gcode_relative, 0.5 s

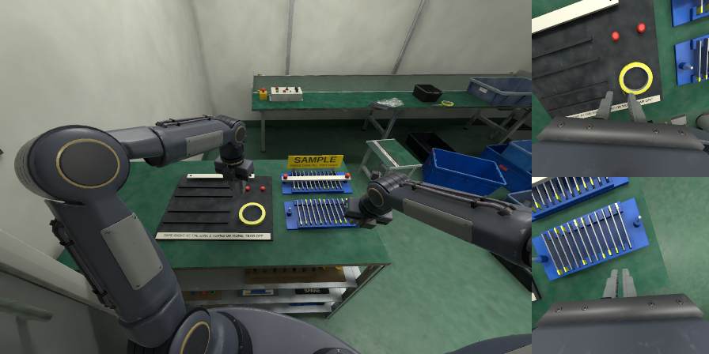R 454 -174 103, 28 0 -96, 1 -100 0, 8. L 465 221 144, 0 0 -100, -12 -99 0, 27. Base. Camera 52 20 635, 69 17 -70, 24 -97 0

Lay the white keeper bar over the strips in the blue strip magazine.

T1 G91 G1 X-73.9 Y-91.3 Z57.0 A-0.3 B11.4 C-0.5 S8.8
T2 G91 G1 X64.2 Y100.4 Z-37.2 A-0.1 B0.0 C-33.4 S35.8
